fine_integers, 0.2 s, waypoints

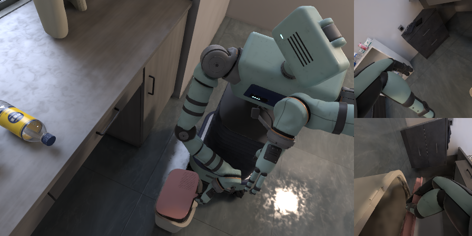R 448 -98 369, -2 -55 -84, 98 -18 10, 0, tips 11 37 102, 15 43 104, 5 38 52. L 503 -16 860, 0 0 -100, -100 0 0, 81, tips 13 10 103, 18 -89 104, 3 -89 105. Camera 844 -186 1433, -58 -12 -80, -37 92 13
44783,-9844,36851,20666,16682,-5164,0,1145,3665,10193,1524,4301,10358,547,3849,5182,50338,-1607,86034,22188,-22184,6,8060,1269,1030,10332,1783,-8900,10427,341,-8949,10526

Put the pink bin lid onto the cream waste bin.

44812,-9934,36379,20659,16677,-5183,0,1345,5365,9493,1691,2792,9622,547,3835,5224,50365,-1607,85971,22183,-22179,-4,8060,1269,1030,10332,1783,-8900,10427,341,-8949,10526
